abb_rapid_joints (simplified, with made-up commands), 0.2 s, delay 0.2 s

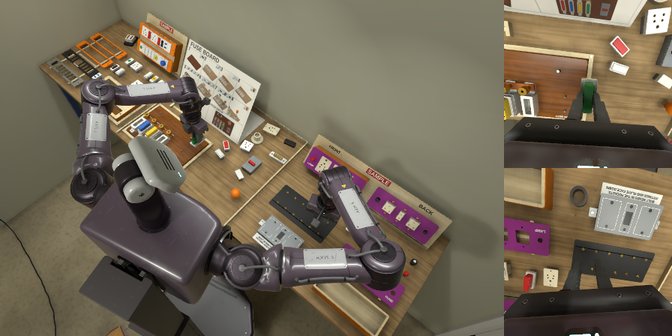R joints 116 67 -129 112 -72 3 -48, 419 -335 131, 0 0 -100, 0 100 0, 24. L joints 101 40 -117 84 -71 10 -59, 542 248 121, 0 0 -100, -24 -97 0, 17. Torso joints 807. Base. Camera -139 -340 1270, 48 24 -85, 45 -89 0
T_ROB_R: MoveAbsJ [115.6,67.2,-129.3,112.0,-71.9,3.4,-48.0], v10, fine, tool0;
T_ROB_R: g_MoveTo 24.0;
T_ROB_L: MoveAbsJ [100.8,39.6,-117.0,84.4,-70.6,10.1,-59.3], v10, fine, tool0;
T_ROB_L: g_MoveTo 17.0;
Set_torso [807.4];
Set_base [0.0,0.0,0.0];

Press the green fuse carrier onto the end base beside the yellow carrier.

T_ROB_L: MoveAbsJ [103.9,54.3,-120.8,85.6,-70.9,9.7,-74.1], v400, fine, tool0;
T_ROB_L: g_MoveTo 0.0;
Set_base [-0.1,-0.2,0.0];
